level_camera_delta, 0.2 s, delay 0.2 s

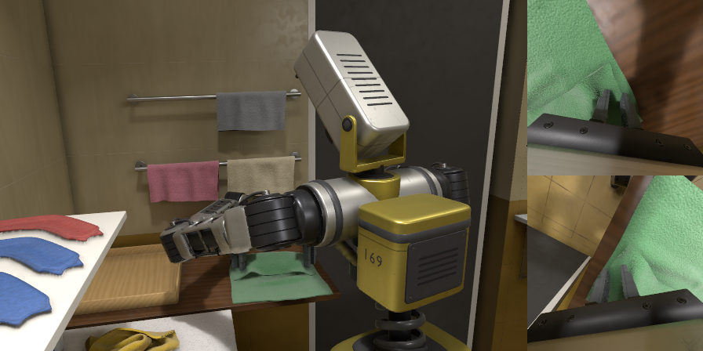R 130 543 1102, 0 100 -1, -61 0 -80, 21. L -97 541 1091, 0 100 0, -83 0 55, 20. Base. Camera 571, -1 23 97, 100 3 0

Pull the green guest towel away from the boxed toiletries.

R499473501501500501503 L501473501501500499503 B500500500
